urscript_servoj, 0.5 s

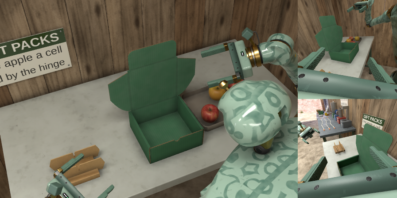R joints 67 55 -7 143 -118 83 -10, 437 -156 349, 61 74 -29, 79 -58 19, 110. L joints 16 55 19 112 -69 90 -108, 439 283 223, 18 -98 -7, -91 -14 -39, 110. Torso joints 205. Base. Camera -140 538 1070, 57 -45 -69, -65 -76 -4
servoj([1.1689, 0.9677, -0.1218, 2.4982, -2.0605, 1.4518, -0.1675]) # right
rq_move(0) # right
servoj([0.2792, 0.9547, 0.3335, 1.9560, -1.2011, 1.5745, -1.8895]) # left
rq_move(0) # left
set_torso([0.205])
set_base([0.000, 0.000, 0.0000])

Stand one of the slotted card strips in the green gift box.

servoj([1.1650, 0.9687, -0.1184, 2.4976, -2.0588, 1.4504, -0.1692]) # right
servoj([0.2812, 0.9549, 0.3312, 1.9568, -1.2015, 1.5733, -1.8879]) # left
set_base([-0.005, 0.066, -0.2229])
